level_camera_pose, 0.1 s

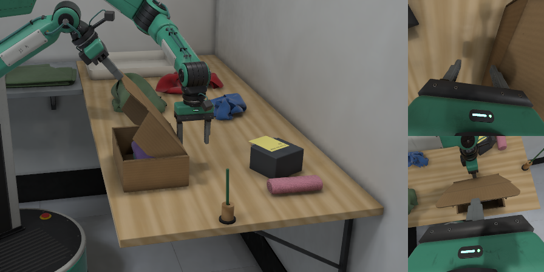R -228 461 1551, 60 79 15, 25 0 -97, 0. L -16 679 1611, 0 100 1, -97 1 -26, 70. Base. Camera 1523, 1 38 92, 100 -2 0
R443615638560579515525500403000 L496670653500600501403501474070 B500500500

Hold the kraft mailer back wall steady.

R441621637559579515525500403002 L496670653500600501403500474071
